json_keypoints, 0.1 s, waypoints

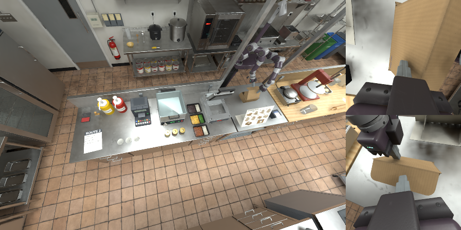R 435 -25 223, 60 29 -74, 42 -91 -1, 0. L 528 39 176, 1 -11 -99, -100 -2 -1, 0. Base. Camera 1306 -1551 1540, -41 14 -90, 21 98 6
{"right": {"points": [362.2, -59.3, 312.0, 430.5, -15.5, 223.1, 439.0, -33.6, 222.9]}, "left": {"points": [526.3, 51.6, 295.2, 517.8, 38.9, 175.8, 537.8, 39.2, 176.0]}, "base": [0.0, 0.0, 0.000]}

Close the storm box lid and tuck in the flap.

{"right": {"points": [361.6, -59.2, 312.6, 430.4, -15.4, 224.1, 438.9, -33.5, 223.9]}, "left": {"points": [525.5, 51.6, 295.8, 517.0, 38.8, 176.3, 537.2, 39.1, 176.6]}, "base": [0.5, -0.6, 0.000]}
